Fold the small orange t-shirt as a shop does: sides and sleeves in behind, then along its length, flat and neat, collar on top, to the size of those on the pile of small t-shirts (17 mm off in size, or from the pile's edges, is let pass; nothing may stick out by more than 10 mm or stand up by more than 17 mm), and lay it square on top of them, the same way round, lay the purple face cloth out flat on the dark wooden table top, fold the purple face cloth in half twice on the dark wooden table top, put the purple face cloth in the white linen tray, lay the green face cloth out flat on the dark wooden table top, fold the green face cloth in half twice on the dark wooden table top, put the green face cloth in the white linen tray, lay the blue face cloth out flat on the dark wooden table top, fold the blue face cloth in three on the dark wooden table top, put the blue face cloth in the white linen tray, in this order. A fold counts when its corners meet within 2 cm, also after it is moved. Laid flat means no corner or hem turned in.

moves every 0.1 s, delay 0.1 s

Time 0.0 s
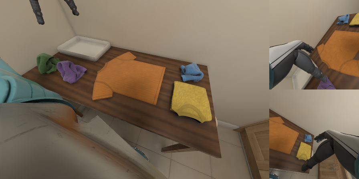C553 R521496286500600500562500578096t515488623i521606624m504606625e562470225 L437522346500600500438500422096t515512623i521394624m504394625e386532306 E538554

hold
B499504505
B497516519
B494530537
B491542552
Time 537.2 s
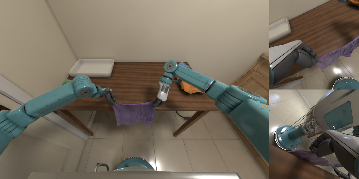C548 R532614323470595498474490404000t512547622i522551624m503556625e590565291 L469614324534590471499470405000t514455622i522448625m504451623e391574274 E500549

B551500499
B558500499
R500500501 B562500499
B564500499
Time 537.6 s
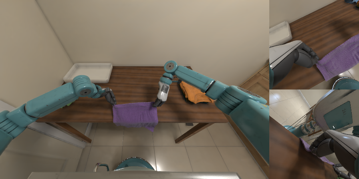C548 R532615322470595497474489404000t512547622i522551624m503556625e590565292 L469615324534589471499469405000t514455622i522448625m504451623e391574275 E500549

B563500499
B560500499
B553500499
B545500500
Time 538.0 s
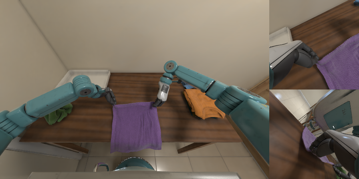C548 R532615322470595497474489404000t512547622i522551624m503556625e589565292 L469615323534589470498469405000t514455622i522448625m504451623e391574274 E500549

B535500500
B524500500
B511500499
hold
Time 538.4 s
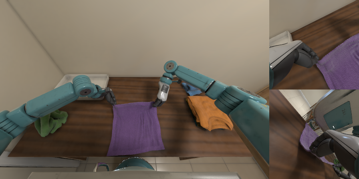C548 R532615322470595497474489404000t512547622i522551624m503556625e589565291 L469615323534589470498469405000t514455622i522448625m504451623e391574274 E500549

hold
hold
hold
hold
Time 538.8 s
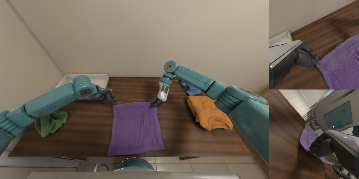C548 R532615322470595497474489404000t512547622i522551624m503556625e589565292 L469615324534589471498469405000t514455622i522448625m504451623e391574275 E500549

hold
hold
R500502502 L500502503498500500500
R500505505 L500505506496500500500
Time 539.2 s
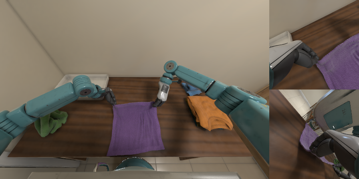C548 R532615323470595497474489404000t512547622i522551624m503556625e589565292 L469615324534589470498468405000t514455622i522448625m504451623e391574275 E500549

R500508507 L500508509494500500500
R500510509500499500500 L499511511492499500500
R501511510 L499512512492499500500
R501511510 L499512512492499500500
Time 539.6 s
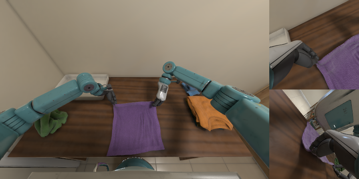C548 R532618325470595497474489404000t512547622i522551624m503556625e586565293 L469618327534586462499460408000t514455622i522448625m504451623e394574277 E500549

R501512509501499500500 L500512511492500500500
R501512508 L500513511492500500500
R501513508 L500513510493499500500
R500513508 L499514509494499500500
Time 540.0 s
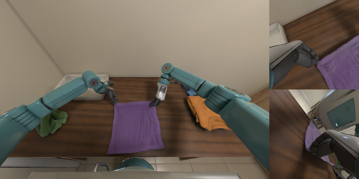C548 R533624330470595497475489404000t512547622i522551624m503556625e580566295 L469624332534580452499449414000t514455622i522448625m504451622e400576282 E500549

R500514508 L499514509495500500500
R501513507 L499514508495500500500
R501511505 L500511507496500501500
R501508504 L499508505497500501500
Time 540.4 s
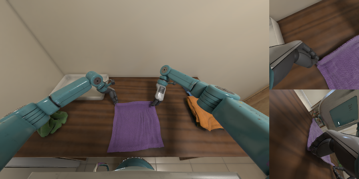C548 R533629332470595497475489404000t512547622i522551624m503556625e574567296 L469629335534577446500442418000t514455622i522448625m504451622e405577284 E500549

R500505502 L500504502
hold
R500500500
hold
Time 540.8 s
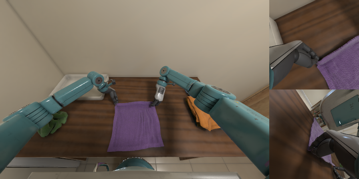C548 R533630333470595497475489404000t512547622i522551624m503556625e572567296 L469631336534576445500442419000t514455622i522448625m504451622e406577285 E500549

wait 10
R500500501 L500500499t506470483i497523488
R500500502t506520490i498487494m502491496 L500499498499500499500t504478489i497517492m500504498
R501500503502500500500t504501499i499501499m501500499 L499499497t502498498i499502498m500494501
R501500503504500500500t503491502i499506501m501501500 L499498497t501506502i499496500m500493503
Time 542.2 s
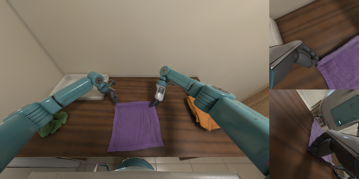C548 R533630333470595497475489404000t512547622i522551624m504556625e572567297 L469630335534576444499441419000t514455622i523449625m504451623e406577285 E500549

R502500503505500500500t503482503i499513502m500507500 L500498497t501514502i499489500m500487502
R501500504505500500500t505487503i499507501m501501499 L500497498t502511502i498494500m500492502
R501500505505500500500t502488501i499508500m500506500 L500497500502500500500t501512501i499491500m500491501
R501499505506500500500t500497500i500502500m500502500 L500497503504500500500t500504500i500497500m500498500
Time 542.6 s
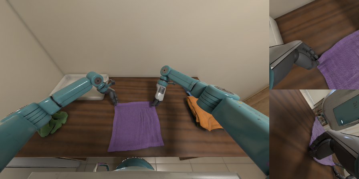C548 R534630335470595504475496403015t515532624i521562625m504561625e576567296 L468629334534576444499441419013t515467624i521439625m504439625e404577284 E500549

R502498506508500500500t500494500i500506500m500507500 L500499505506500500500t500506500i500494500m500494500
R501498506510500500500t500499500i500502500m500503500 L501499507507500500500t500507500i500493500m500493500
R501497507510500501500t500493500i500507500m500507500 L500500508508500500500
R501496508510500501500t500492500i500508500m500509500 L500499509509500500500
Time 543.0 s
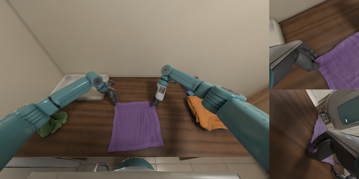C548 R534630338470594516475508404025t515527624i521567625m504567625e582567294 L469629337534580451499448414029t515475624i521431625m504431625e403577283 E500549

R500494507509500500500e514494498 L500497508511500500500
R500491506509500500500i500504500m500504500 L500493507512500500500
R500483504509500500500 L500486504514500500500
R500475503508500500500t500499500 L500479501516500500500
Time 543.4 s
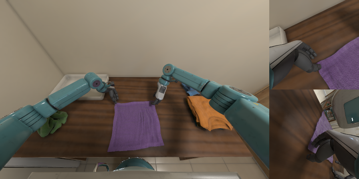C548 R535626341470591528475521405040t515519624i521575625m504575625e588564293 L469627340534587465499463407033t515477624i521429625m504429625e400577280 E500549

R500469501 L500473496517500500500e482493489
R500468499 L500471494515500500500
R500479499 L500481495510500500500
L500493498
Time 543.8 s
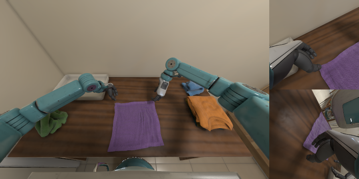C548 R535614342470590533475526407041t515519624i521575625m504575625e592560293 L469616340535593485499485401033t515477624i521429625m504429625e394575277 E500549

R500500500
hold
hold
R500499499499504500500t500494500i500506500m500506500 Lt500505500i500495500m500495500
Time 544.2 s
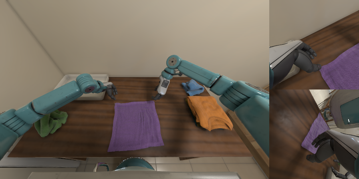C548 R535614342470590533475526407041t515519624i521575625m504575625e592560293 L468616340534593487499486401033t515477624i521429625m504429625e393575277 E500549

R500498498497508500500t500489500i500511500m500511500 L500500499t500511500i500489500m500489500
R500497497494512499500t500485500i500514500m500514500 L500499499t500516500i500485500m500484500
R500497496492515498500i500510500 L500498498500500501500t500515500i500485500m500485500
R499496496492517498500 Lt500510500
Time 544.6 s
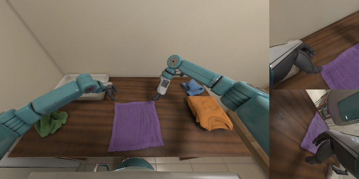C548 R535613341475592531463521409066t515507625i521588625m504588625e592560292 L468615339534593487499486401059t515490624i521416625m504416626e393575277 E500549

R499496497492517498500 L500498499500500501500
R499497497492517498500 L501498498
R500497497492517498500 L501498498
R500497497492517498500e505497498 L500499498499500501500
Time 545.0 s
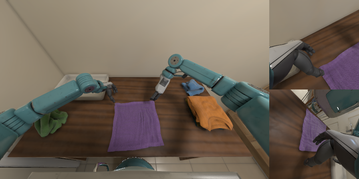C548 R535611339485596525442512419073t515503624i521590625m504590625e593560292 L469615339533593487500486401073t515497624i521409625m504409626e393575277 E500549

R500497497492517498500 L500499499
R500497498492517498500 L500498499
R499498498492517499500
R499498499492518499500 L500499499500500501500
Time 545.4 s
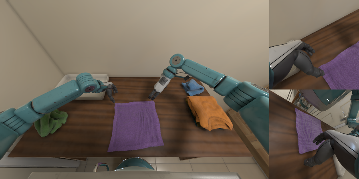C548 R535610338493598516424505435073t515503624i521590625m504590625e595560291 L469614338532594486500485401073t515497624i521409625m504409626e393574277 E500549

R500499499492518498500 L501499499
R500499500492517498500 L501499498
R500499500492517498500 L500500499500500501500
R500499500494517499500 L500500499
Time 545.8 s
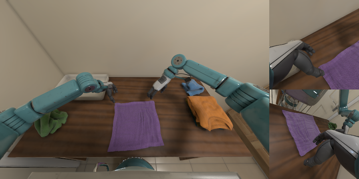C548 R535610337498600506410501456073t515503624i521590625m504590625e596560290 L469614337532594486500485401073t515497624i521409625m504409626e394574277 E500549

R500500500496518499500 L501500499
R500500500498519500500e513498493 L501500499500501501500
R500500500499519500500 L501500499
R500500500500519500500 L501500499500500501500
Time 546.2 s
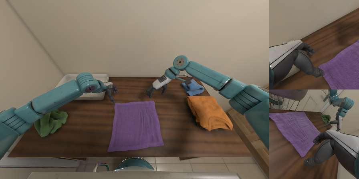C548 R535610337500600500402500481073t515503624i521590625m504590625e601560287 L469614337530594486499485401073t515497624i521409625m504409626e394574278 E500549

R500501500500519500500 L501500499
R500501500500519501500 L501500499500500501500
R499501500500519501500
R499501500500519500500 L502500499500500501500
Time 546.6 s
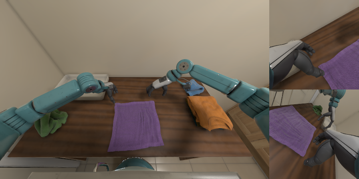C548 R535610337500600500400500506073t515503624i521590625m504590625e605560284 L469614337529595486500485401073t515497624i521409625m504409626e394574278 E500549

R500501500500519500500 L502500499500500501500
R500501500500519500500
R500501500500519500500 L501500500500500501500
R499501500500519500500
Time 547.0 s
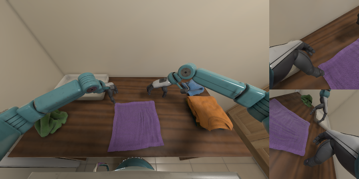C548 R535610337500600500407500536073t515503624i521590625m504590625e609560280 L470614336528595486500485401073t515497624i521409625m504409626e395574279 E500549

R500501500500519500500 L501500499500500501500
R499501500500519500500e504498497
R499501499499519500500 L501499499500501501500
R500501500498519502500 L501500499500501502500
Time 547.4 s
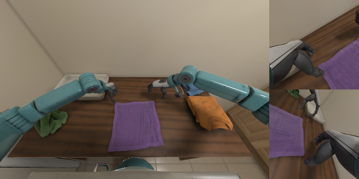C548 R535611337500600500418500557073t515503624i521590625m504590625e611560279 L470614336527595486500485401073t515497624i521409625m504409626e395574279 E500549

R501503501496519503500
R501503502495519503500
R499502501495519503500 L500501499500500501500
R499503501496519502500 L500502499
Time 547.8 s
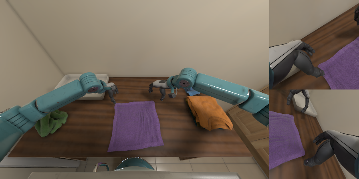C548 R535612337496600495439502579073t515503624i521590625m504590625e611562278 L470614336525596486499485401073t515497624i521409625m504409626e396574279 E500549

R500503501496518502500 L501502499500500501500
R500504502495518503500 L501502499500500501500
R500504502495518503500 L501502499500500501500
R500504502496519503500 L501502499500500501500
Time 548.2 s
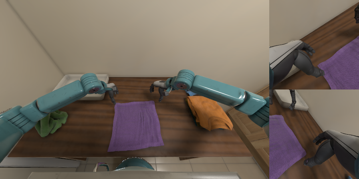C548 R534613338490599490462506592073t515503624i521590625m504590625e609564279 L470615335523596486500485401073t515497624i521409625m504409626e397575280 E500549

R500505501496518503500e496503502 L500502499500500501500
R500505501495518503500 L500502499500500501500
R500504501495518502500 L500503499500500501500
R501504501496515502500 L501503500500500501500
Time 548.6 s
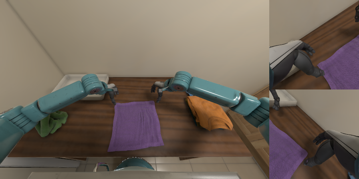C548 R534615338483598487487511599073t515503624i521590625m504590625e607566280 L471616335522597486500485401073t515497624i521409625m504409626e397575280 E500549

R500503501498511501500 L500502500500500501500
R500502501499506501500
hold
hold
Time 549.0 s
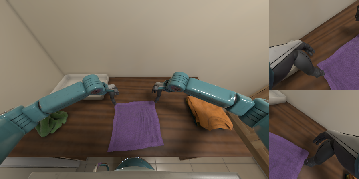C548 R534616338479597487501514599073t515503624i521590625m504590625e606567280 L471616335521597486500485401073t515497624i521409625m504409626e397575280 E500549

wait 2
B499500500
B493500500
B483500500
B470499501
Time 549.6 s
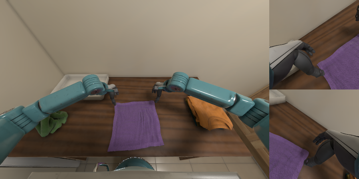C548 R534616338479597486501514599073t515503624i521590625m504590625e606567278 L471616335521597486500485401073t515497624i521409625m504409626e397575278 E500549

B459499501
B450499501
B443498501
B438498502
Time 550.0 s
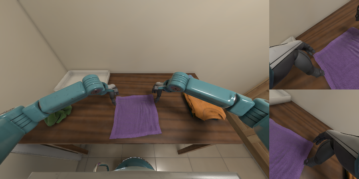C548 R534616338479597487501514599073t515503624i521590625m504590625e606567280 L470616335521597486500485401073t515497624i521409625m504409626e397575280 E500549

B436498502
B437498501
R500500500 L500500500 B440499501
B445499501
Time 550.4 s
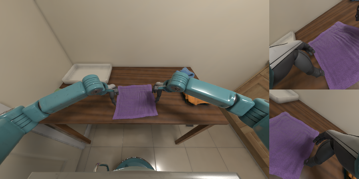C548 R534616338479597487501514599073t515503624i521590625m504590625e606568277 L471616335521597486500486401073t515497624i521409625m504409626e397575277 E500549

B453499501
B462499501
B473499501
B485499500
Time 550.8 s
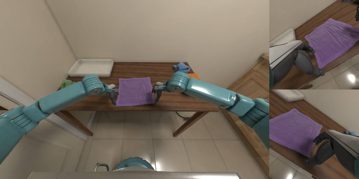C548 R534616338479597487501513599073t515503624i521590625m504590625e606568280 L471616335521597486500486401073t515497624i521409625m504409626e397575280 E500549

hold
hold
hold
hold
